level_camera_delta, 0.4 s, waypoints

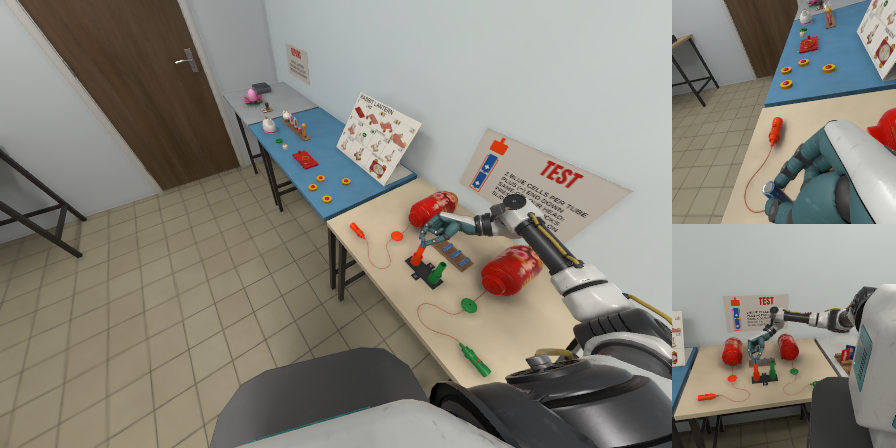R 276 549 415, -72 62 -33, -40 3 92, 2, tips 15 34 124, 16 59 125, 7 44 66, -10 41 59, -22 41 53. Base. Camera 691, 0 76 66, 100 0 0

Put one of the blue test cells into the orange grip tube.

R506508504492500518498t501505498i501495499m500500500r500501500l500500499 B500500500
